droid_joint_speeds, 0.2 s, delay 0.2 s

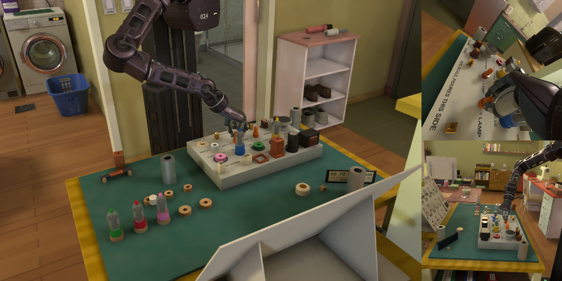R joints 27 64 -67 112 45 -31 11, 381 -191 86, 0 0 -100, 73 69 0, 7, tips 12 30 104, 20 49 105, 5 49 104, -8 34 49, -18 34 44. Torso joints 807. Base. Camera 1000 -1020 640, -58 66 -49, 76 64 -4

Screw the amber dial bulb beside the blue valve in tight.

[-0.53, -0.62, 0.57, 0.26, -1.06, -1.45, 1.49, 1.00, 0.000, 0.000, 0.000, 0.000, 0.006, 0.004, 0.000, 0.000, 0.000, 0.000, 0.000, 0.000, 0.000, 0.000, 0.000, 0.000, 0.000, 0.000, 0.00]
